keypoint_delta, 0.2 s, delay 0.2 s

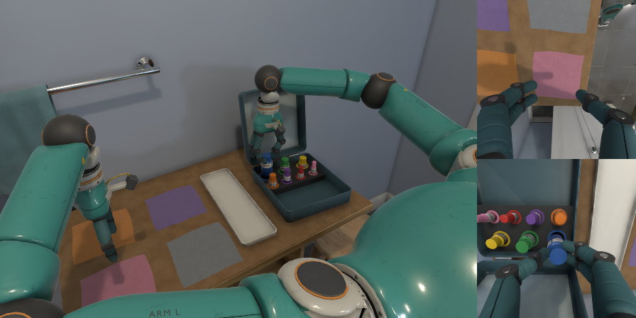R 62 493 785, -1 100 -1, -90 -1 -44, 18, tips 0 -18 145, 12 16 146, -12 18 147. L -281 452 428, -1 100 -1, 47 0 -88, 59, tips 0 39 145, 12 -38 147, -12 -38 146. Camera 593, -3 54 84, 100 5 0

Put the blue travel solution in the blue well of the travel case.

R503504505481499485507498498t500512496i500491497m500488496 L500500500503500496498500504t500500500i500500500m500500500
